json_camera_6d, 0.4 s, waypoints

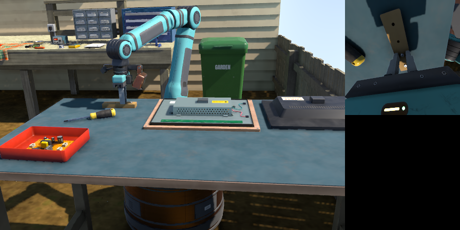R -217 -65 1449, 3 94 33, 14 -34 93, 19. Base. Camera 1296, -4 -94 -33
{"arm": {"position": [-0.217, -0.065, 1.449], "rotation": [-0.990, -0.016, 0.142, 0.139, -0.336, 0.932], "gripper": 0.019}, "base": [0.000, 0.000, 0.000]}

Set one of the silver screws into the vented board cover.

{"arm": {"position": [-0.217, -0.066, 1.448], "rotation": [-0.990, -0.016, 0.142, 0.139, -0.336, 0.932], "gripper": 0.000}, "base": [0.000, 0.000, 0.000]}
